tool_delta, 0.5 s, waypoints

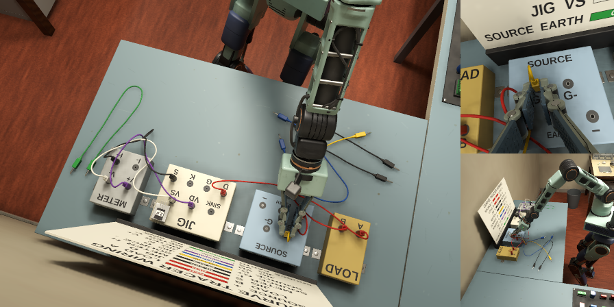R 125 893 97, -12 77 -63, -98 0 19, 11. Base. Camera 1772, -1 95 30, 100 1 0

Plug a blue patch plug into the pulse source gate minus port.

R501500483500500500515
